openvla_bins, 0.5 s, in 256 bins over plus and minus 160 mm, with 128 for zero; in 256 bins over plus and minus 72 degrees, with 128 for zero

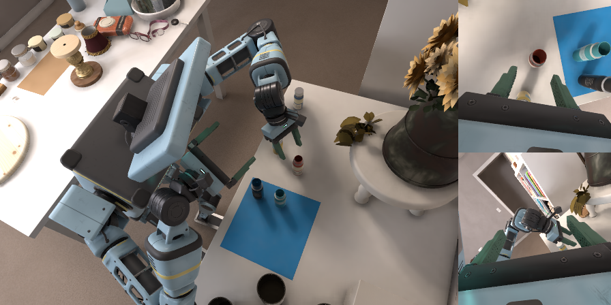R 8 -20 753, 67 -66 35, 72 70 -4, 110. L 196 -12 1008, 40 72 57, -77 60 -22, 62. Camera 993, -14 -49 -86

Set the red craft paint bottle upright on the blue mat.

128 128 128 128 128 128 255 144 159 151 128 128 128 144
